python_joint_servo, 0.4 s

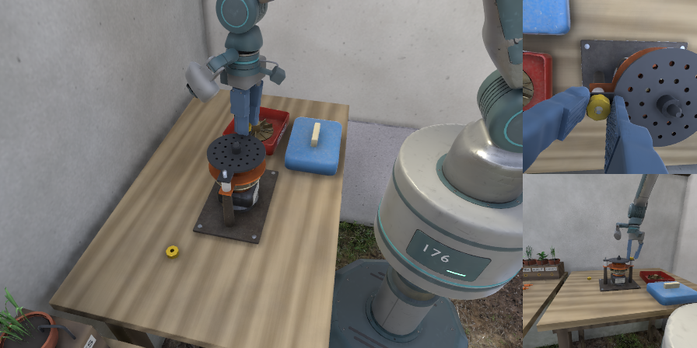R joints 72 25 108 6 47 11, 205 -483 168, 8 1 -100, 100 5 8, 24. Torso joints 163. Base. Camera 711 -124 620, -61 -38 -69, -52 85 0
arm.servo_j([1.261, 0.429, 1.886, 0.109, 0.815, 0.185])
arm.gripper.move(0.024)
torso.move(0.163)
base.move(0.000, 0.000, 0.000)

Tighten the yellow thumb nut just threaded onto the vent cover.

arm.servo_j([1.250, 0.422, 1.900, 0.042, 0.754, 1.174])
arm.gripper.move(0.000)
